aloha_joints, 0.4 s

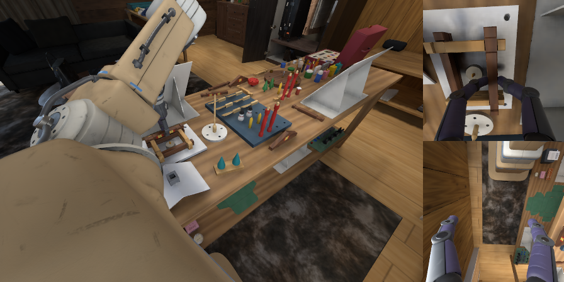R joints 147 16 -120 99 -71 50 78, 367 -177 305, 0 0 -100, 0 100 0, 126, tips 0 -74 146, 0 74 147. L joints 119 29 111 102 52 16 47, 211 616 64, 0 0 -100, 3 100 0, 12, tips 0 13 145, 0 -15 146. Torso joints 440. Base. Head 55 45. Camera 73 69 537, 40 58 -71, 82 -57 0
[2.081, 0.505, 1.942, 1.773, 0.902, 0.283, 0.813, 0.09, 0.000, 0.013, 0.145, 0.000, -0.015, 0.146, 2.574, 0.274, -2.092, 1.727, -1.231, 0.875, 1.356, 1.00, 0.000, -0.074, 0.146, 0.000, 0.074, 0.147, 0.440, 0.000, 0.000, 0.000, 0.961, 0.786]

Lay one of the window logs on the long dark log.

[2.067, 0.512, 1.956, 1.768, 0.897, 0.272, 0.814, 0.00, 0.000, 0.007, 0.143, 0.000, -0.006, 0.143, 2.574, 0.273, -2.092, 1.726, -1.231, 0.875, 1.356, 1.00, 0.000, -0.074, 0.146, 0.000, 0.074, 0.147, 0.440, 0.000, 0.000, 0.000, 0.960, 0.786]
